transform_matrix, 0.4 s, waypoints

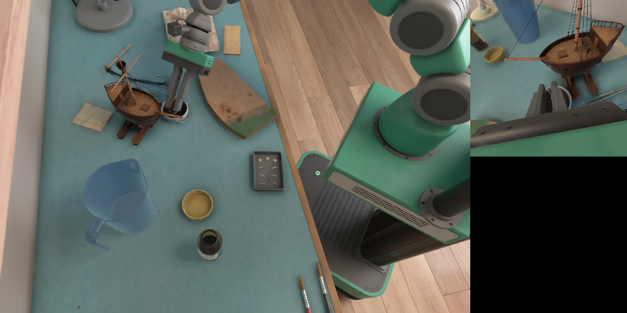R 591 224 51, -7 74 -67, 100 9 0, 13. Camera 241 578 726, 19 -41 -89, -86 -51 5
matrix: -0.061 0.996 -0.070 0.591 0.667 0.092 0.739 0.224 0.743 -0.002 -0.670 0.051; gripper: 0.013

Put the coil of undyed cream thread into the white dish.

matrix: -0.080 0.993 -0.091 0.591 0.664 0.121 0.738 0.230 0.744 -0.002 -0.669 0.042
